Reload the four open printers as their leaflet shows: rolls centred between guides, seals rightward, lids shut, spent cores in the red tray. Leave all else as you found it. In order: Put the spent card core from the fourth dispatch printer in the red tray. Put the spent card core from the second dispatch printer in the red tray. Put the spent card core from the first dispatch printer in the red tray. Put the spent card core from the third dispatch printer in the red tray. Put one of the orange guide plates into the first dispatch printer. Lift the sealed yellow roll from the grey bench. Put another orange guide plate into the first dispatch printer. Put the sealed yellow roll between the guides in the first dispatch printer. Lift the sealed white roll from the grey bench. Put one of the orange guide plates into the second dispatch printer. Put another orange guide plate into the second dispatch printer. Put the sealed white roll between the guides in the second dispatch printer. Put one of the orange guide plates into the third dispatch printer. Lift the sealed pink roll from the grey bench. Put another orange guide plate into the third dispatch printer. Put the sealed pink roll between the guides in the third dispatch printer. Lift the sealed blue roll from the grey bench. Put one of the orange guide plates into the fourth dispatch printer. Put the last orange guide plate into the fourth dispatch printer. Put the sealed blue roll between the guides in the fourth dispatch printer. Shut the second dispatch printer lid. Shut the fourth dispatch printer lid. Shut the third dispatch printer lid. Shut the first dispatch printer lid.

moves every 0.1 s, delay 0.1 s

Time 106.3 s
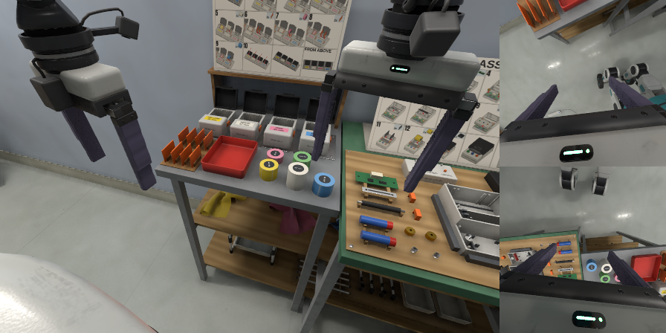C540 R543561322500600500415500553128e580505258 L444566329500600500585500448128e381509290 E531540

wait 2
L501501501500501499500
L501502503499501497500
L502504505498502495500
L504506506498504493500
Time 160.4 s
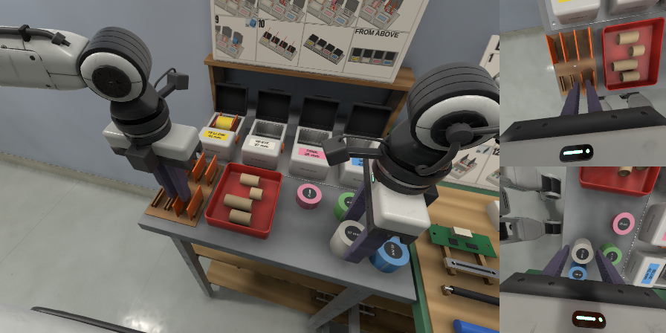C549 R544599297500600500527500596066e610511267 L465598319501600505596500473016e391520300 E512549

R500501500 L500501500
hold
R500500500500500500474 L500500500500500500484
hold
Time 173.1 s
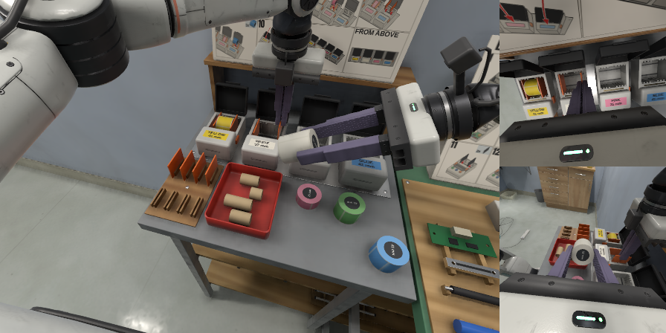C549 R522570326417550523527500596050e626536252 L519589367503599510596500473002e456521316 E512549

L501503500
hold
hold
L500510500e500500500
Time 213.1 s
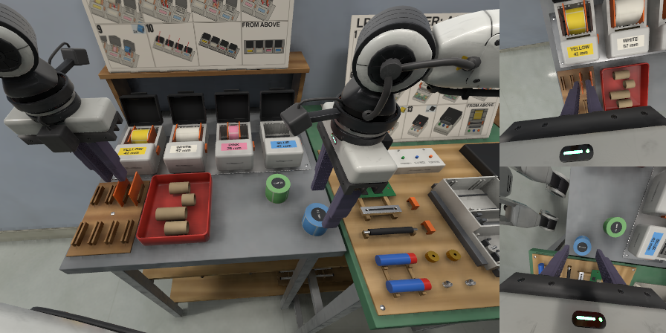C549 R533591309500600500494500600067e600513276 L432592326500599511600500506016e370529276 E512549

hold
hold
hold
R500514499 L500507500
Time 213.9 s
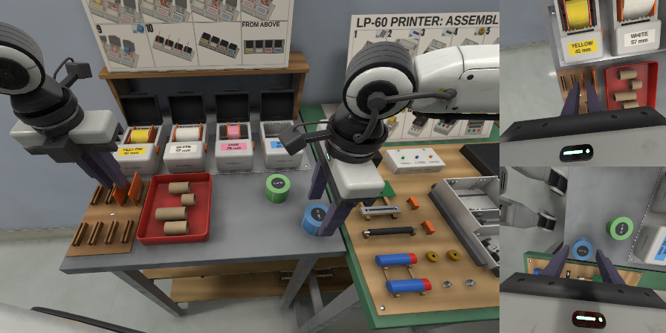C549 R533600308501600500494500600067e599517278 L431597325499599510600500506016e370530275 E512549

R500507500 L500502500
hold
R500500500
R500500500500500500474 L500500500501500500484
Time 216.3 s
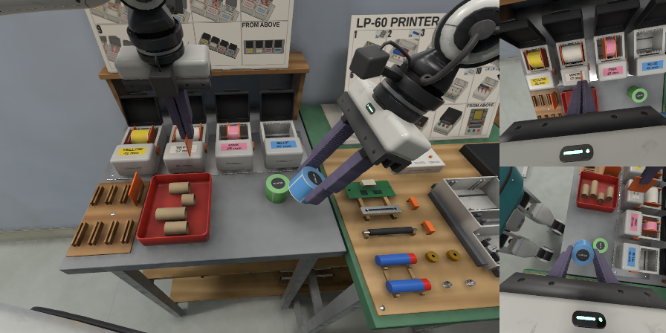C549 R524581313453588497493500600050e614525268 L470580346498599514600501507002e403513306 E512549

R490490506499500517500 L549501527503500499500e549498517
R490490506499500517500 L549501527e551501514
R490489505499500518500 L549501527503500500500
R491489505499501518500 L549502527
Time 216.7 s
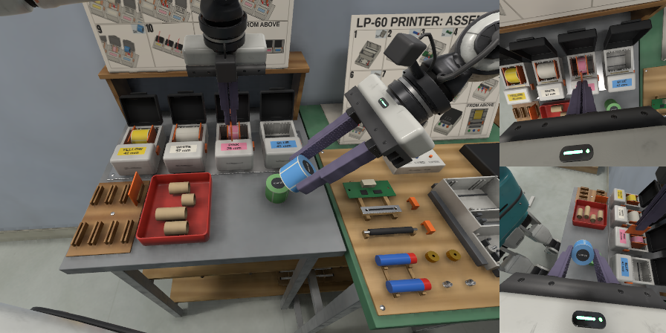C549 R519577315431573495493500600050e617533265 L492580357499599515600500507002e426512314 E512549

R491489506499500517500 L544507525
R492490506499500516500 L536512521502501499500
R495493503499500510500 L520511513
L506507505
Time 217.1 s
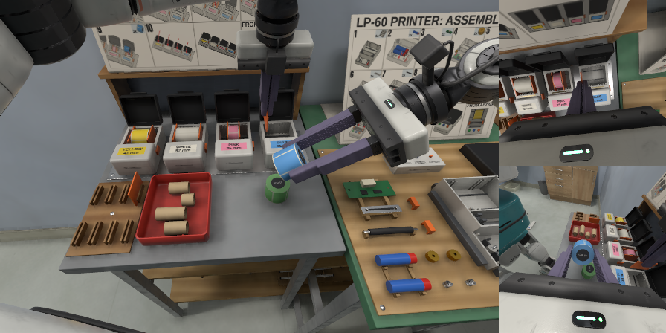C549 R515572318415553494493500600050e619542263 L511582367498599517600501506002e448516316 E512549

R499499500 L499503502
L499502501
hold
hold
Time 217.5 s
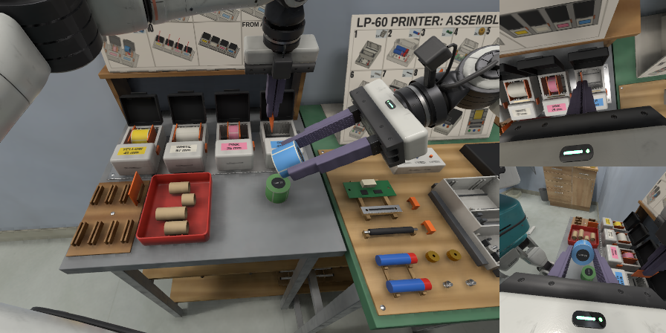C549 R515571318414550494493500600050e619543262 L513584369499598518600500506002e450517316 E512549

hold
L500508499
L500514499
L499511498
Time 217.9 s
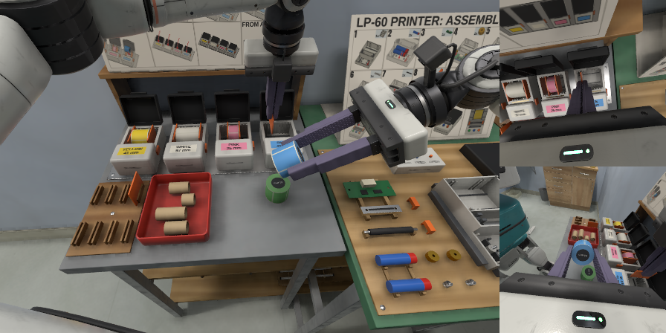C549 R515571318414550494493500600050e619543263 L513586368499598518600500506002e450518316 E512549

L500503498
L500501499496500500500
L500502502492500500500
L499503502494500500500
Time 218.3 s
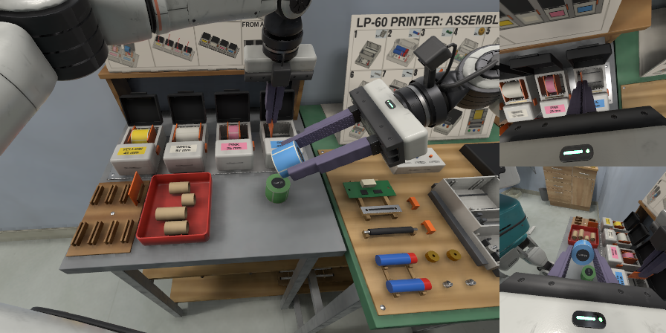C549 R515571318414550494493500600050e619543263 L513588368499599514600500506002e450520317 E512549

L499502501
L498500501
L498501501
L499503501
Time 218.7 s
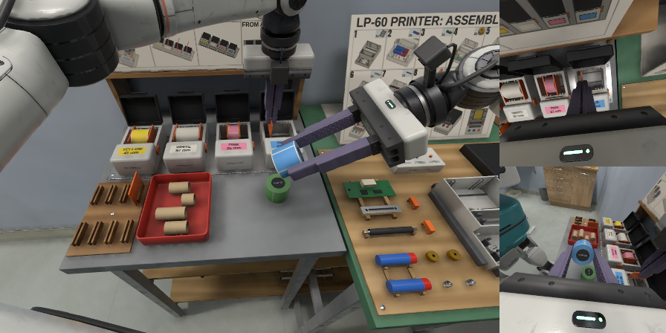C549 R515571318414550494493500600050e619543263 L512589369499599511600500506002e453522317 E512549

L500504500
hold
L500501500500500500500
hold
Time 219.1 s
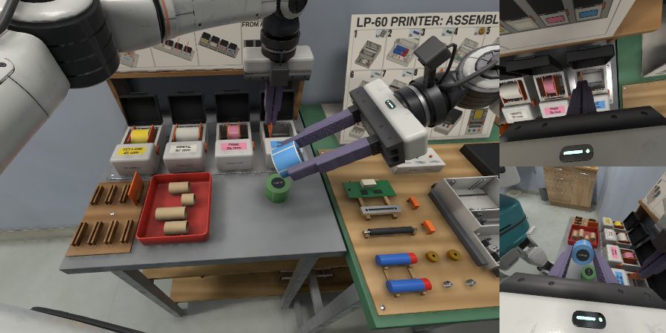C549 R515571318414550494493500600050e619543262 L512590369499599511600500506002e453522317 E512549

hold
L500510500e500500500
L500518500
L500517500
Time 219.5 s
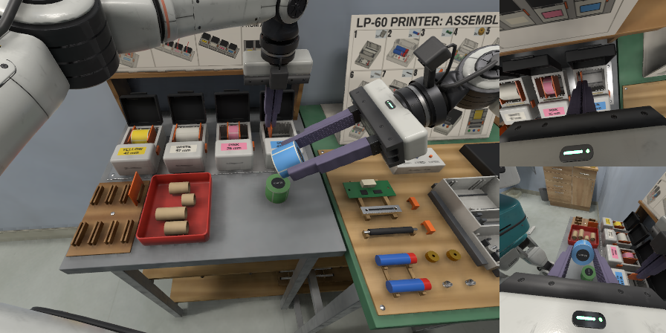C549 R515571318414550494493500600050e619544263 L513593369499599511600500506002e452522317 E512549

L500510500499500500510
L500503500500500500507
L500501500
L499500500500500500500
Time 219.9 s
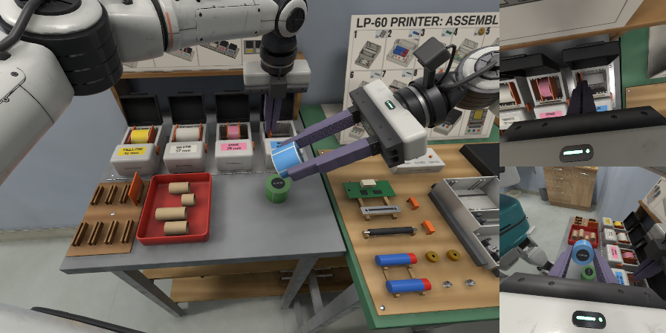C549 R515571318414550494493500600050e619544262 L513597369499599511600500506002e453525317 E512549

hold
hold
L500499500
L501492500
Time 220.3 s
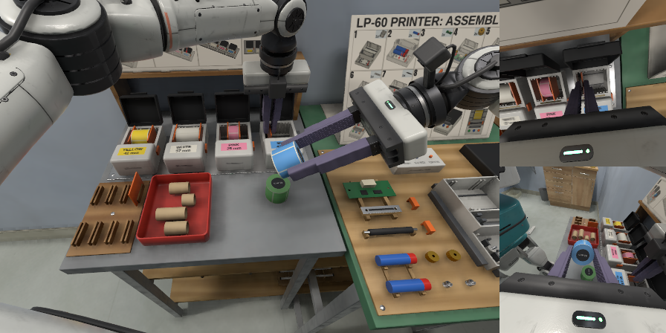C549 R515571318414550494493500600050e619544262 L512597369499599511600500506007e452525317 E512549

L498484499
L483482490
L466484480501500500500
L457491475
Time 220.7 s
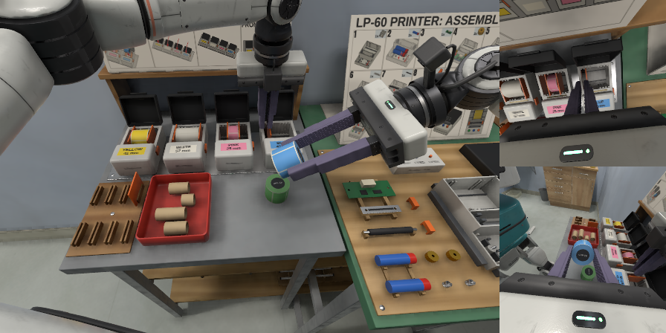C549 R515571318414550494493500600050e618544262 L507591366499599511600500506007e448521317 E512549

L456497474500500500506e446489494
L456500474
L455500473500500500500
L454501473
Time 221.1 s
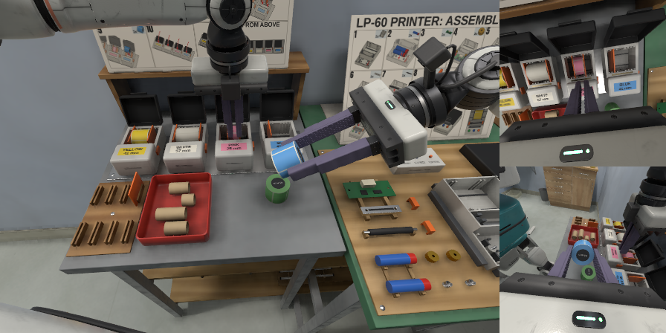C549 R515571318414550494493500600050e619544262 L488589355500599513600499506011e424516315 E512549

L455500473500499501500
L455500473e456498478
L455500474500500501500
L455501474
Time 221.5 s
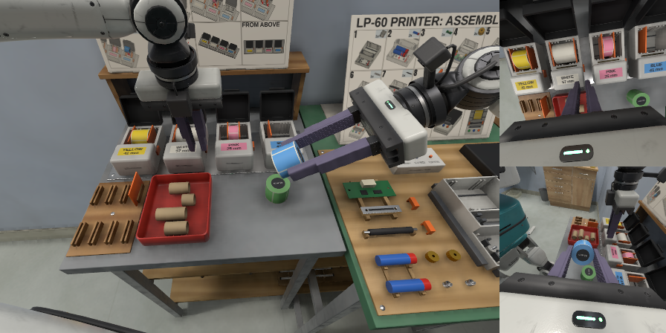C549 R515571318414550494493500600050e619544262 L469589343500599514600500507013e402516307 E512549

L455501473500500501503
L455501473
L456503474500500501500
L460507477
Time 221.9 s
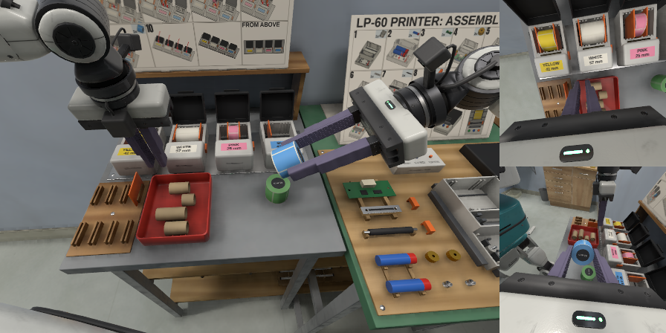C549 R515571318414550494493500600050e619544262 L450589332499599515600500506016e384520293 E512549

L467511481
L481510489500500500500
L493506496
hold
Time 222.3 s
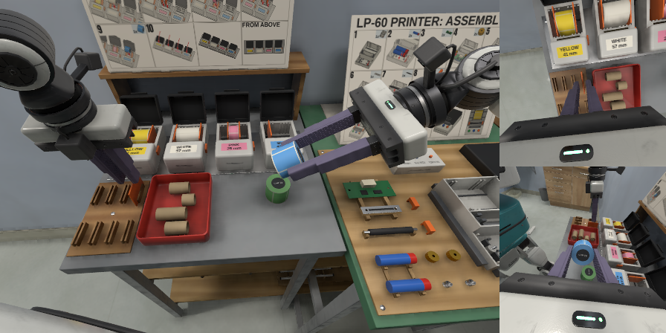C549 R515571318414550494493500600050e619544263 L438593326500599516600499506016e373527280 E512549

hold
hold
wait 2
L501500500
hold
